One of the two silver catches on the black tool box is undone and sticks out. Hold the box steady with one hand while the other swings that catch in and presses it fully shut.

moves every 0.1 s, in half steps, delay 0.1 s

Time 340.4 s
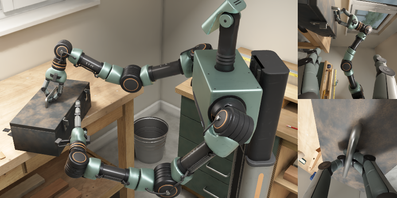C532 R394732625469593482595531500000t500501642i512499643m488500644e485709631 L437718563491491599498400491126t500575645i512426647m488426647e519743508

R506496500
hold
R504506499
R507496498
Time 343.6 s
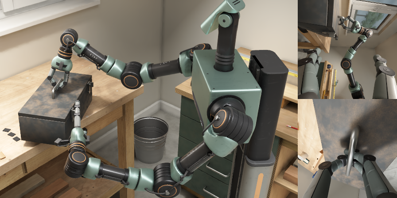C532 R400724636469593482595532500000t500501642i512500644m488501645e487709640 L436718564491492599498400491126t500575645i512426647m488426647e519743508

R543486570
R546488573
R546486576
R545486577
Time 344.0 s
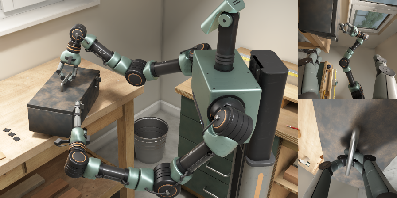C532 R408724653468593482595532499000t500502642i512500644m488501645e494712655 L436718564491492599498400491126t500575645i512426647m488426647e519743508

R545486577501502499500
R546488576
R545488574
R545488574
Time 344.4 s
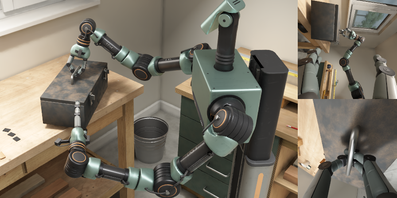C532 R417724670468593482595532498000t500502642i512500644m488502645e502711668 L436718564491492599498400491126t500575645i512426647m488426647e519743508

R546486576
R548486577
R548486577500502500500
R545486574
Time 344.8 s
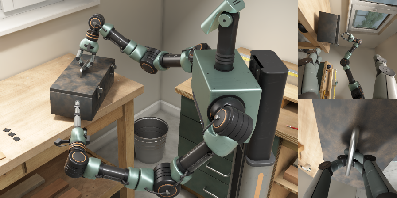C532 R424724685469593482595532498000t500502642i512500644m488501645e509709676 L436718564491492599498400491126t500575645i512426647m488426647e519743508

R545488574501502499500
R543486570
R540488562
R536486552
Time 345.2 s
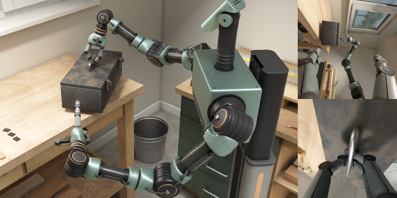C532 R433724703468593483595532497000t500502642i512500644m488501645e518703686 L437718564491492599498400491126t500575645i512426647m488426647e519743508

R532488542
R527490535
R523494528
R520498520
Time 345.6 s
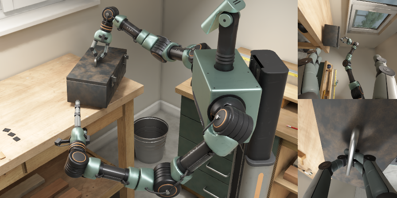C532 R437724712468593483595532497000t500502642i512500644m488501645e521701688 L436718564491492599498400491126t500575645i512426647m488426647e519743508

R516502510
R511508503
R508508497
R507508496
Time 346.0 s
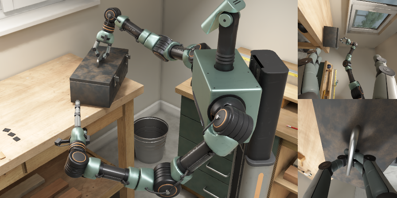C532 R439728716468593483595532497000t500502642i512500644m488501645e523701689 L437718564491492599498400491126t500575645i512426647m488426647e519743508

R507510496
R510516496
R510512496
hold
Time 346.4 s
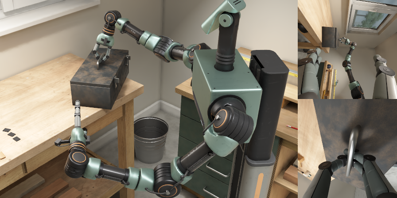C532 R439731715468593483595532497000t500501642i512499644m488500644e524702689 L437718563491491599498400491126t500575645i512426647m488426647e519743508

R504514496t500520486
hold
hold
R506502497500502500500
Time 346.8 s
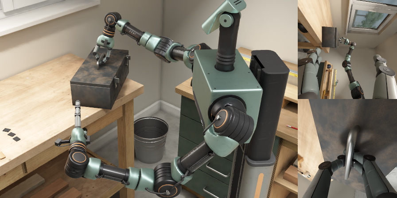C532 R439732715468593483595532497000t500502642i512499643m488500644e525703689 L437718564491491599498400491126t500575645i512426647m488426647e519743508

R506500497t500511494i500494497m500492496
Rt500477509i500527509m500526508
R504498499t500438508i500558508m500552508
R504498499t500427503i500568505m500561504
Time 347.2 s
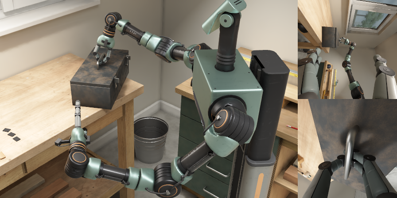C532 R439732715468593483595532496000t500500643i512500644m488503646e525703690 L437718564491491599498400491126t500575645i512426647m488426647e519743508

R507508498i500567500m500560499
R508520500t500472493i500564493m500555493
R513518504497500497500t500489496i500563486m500557484
R514510508497500500500i500564479m500558477
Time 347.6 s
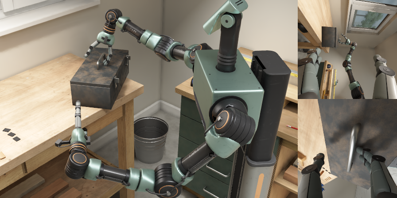C532 R439727715466593484594534497093t500429647i512535652m488544653e524701689 L437718562491491599498400491126t500575645i512426647m488426647e519743508

R519496513499502504500i500564472m500547475
R521476512500504508500i500557471m500506497
R523448511502504513500i500523485m500482510
R527424507503502511500i500483512m500476515
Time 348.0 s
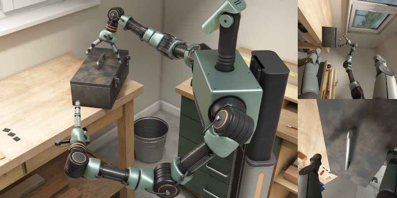C532 R442725717465592485594535496126t500425646i512600631m488599632e530699693 L437718564492492599498400491126t500575645i512426647m488426647e519743508

R525422503503502511500i500472519m500483509
R521430504503502511500i500473517m500491504 L501498496
R517446505502502507500i500484508
R514462505500502506500 L501498501
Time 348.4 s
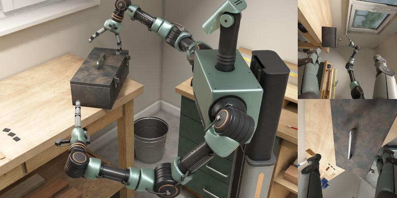C532 R447708719457589488590543495126t500424645i512579644m488575646e540687698 L437718563491491599498400491126t500575645i512426647m488426647e519743508

R510480501
hold
R504496496
hold
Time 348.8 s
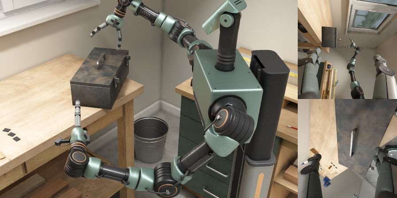C532 R448705720455589488589544494126t500425645i512575646m488574646e541685699 L437718564491491599498400491126t500575645i512426647m488426647e519743508

hold
hold
hold
R506500497
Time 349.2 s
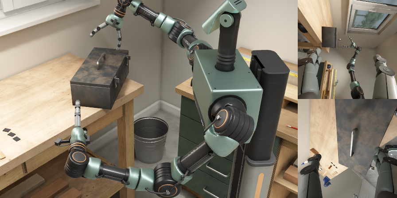C532 R447705720455589488589544494126t500425645i512575646m488574646e541685699 L437718564491492599498400491126t500575645i512426647m488426647e519743508

hold
hold
hold
R504498499
hold
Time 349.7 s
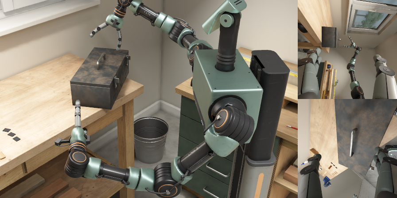C532 R448705720455589488589544494126t500425645i512575646m488574646e542685699 L437718564491491599498400491126t500575645i512426647m488426647e519743508

hold
hold
hold
hold
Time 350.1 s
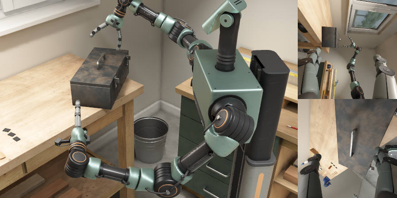C532 R447705720455589488589544494126t500425645i512575646m488574646e541685699 L437718564491491599498400491126t500575645i512426647m488426647e519743508

hold
hold
hold
hold
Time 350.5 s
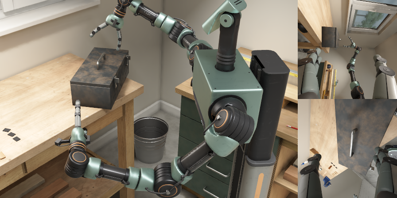C532 R447705720455589488589544494126t500425645i512575646m488574646e541685699 L437718564491491599498400491126t500575645i512426647m488426647e519743508

done
